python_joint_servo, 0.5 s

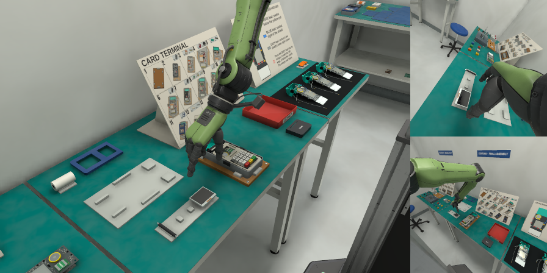R joints -51 79 102 -16 85, 327 -469 934, 2 1 -100, 99 -14 2, 55, tips 15 0 126, 15 96 126, 6 44 73, -10 40 65. Torso joints 866. Base. Camera 804 -78 1443, -63 -52 -57, -64 77 0
arm.servo_j([-0.896, 1.371, 1.783, -0.285, 1.490])
arm.gripper.move(0.055)
arm.move_thumb(0.015, 0.000, 0.126)
arm.move_index(0.015, 0.096, 0.126)
arm.move_middle(0.006, 0.044, 0.073)
arm.move_ring(-0.010, 0.040, 0.065)
torso.move(0.866)
base.move(0.000, 0.000, 0.000)

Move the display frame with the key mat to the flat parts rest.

arm.servo_j([-0.912, 1.280, 1.854, -0.534, 1.671])
arm.gripper.move(0.046)
arm.move_thumb(0.015, 0.005, 0.125)
arm.move_index(0.015, 0.087, 0.126)
arm.move_middle(0.007, 0.044, 0.074)
arm.move_ring(-0.010, 0.040, 0.066)
